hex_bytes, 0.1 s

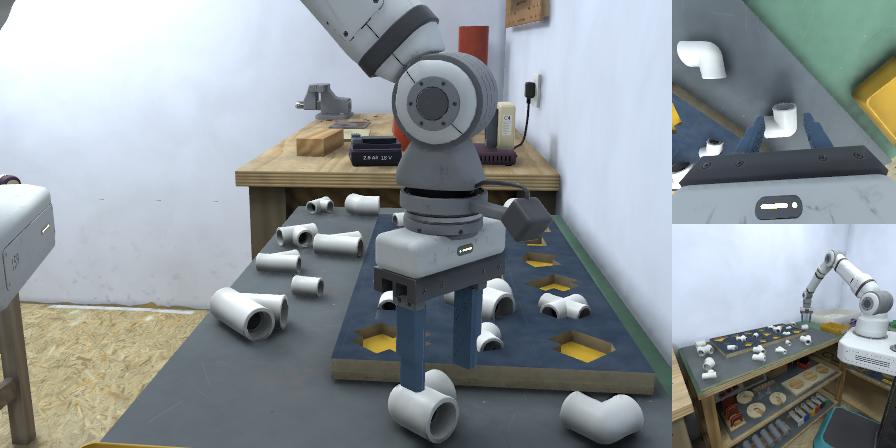R 85 266 573, 0 100 0, -76 0 -65, 55. Base. Camera 349, 0 24 97, 100 1 0

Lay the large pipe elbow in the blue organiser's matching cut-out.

8008008308008008007F7800800800
